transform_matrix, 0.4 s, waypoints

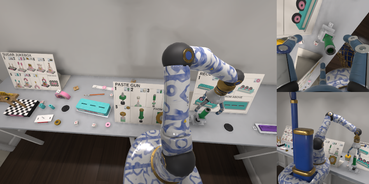R 323 -308 169, 0 0 -100, -96 27 0, 121, tips 0 -69 147, 59 34 147, -60 35 147. Base. Camera 14 143 779, 60 -6 -79, -11 -99 0
matrix: -0.273 -0.962 -0.004 0.323 -0.962 0.273 0.002 -0.308 -0.001 0.004 -1.000 0.169; gripper: 0.121; thumb: 0.000 -0.069 0.147; index: 0.059 0.034 0.147; middle: -0.060 0.035 0.147
base: 0.000 0.000 0.000

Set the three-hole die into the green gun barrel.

matrix: 0.523 -0.852 -0.004 0.398 -0.852 -0.523 0.003 -0.260 -0.005 0.002 -1.000 0.210; gripper: 0.092; thumb: 0.000 -0.059 0.147; index: 0.042 0.024 0.147; middle: -0.044 0.025 0.147
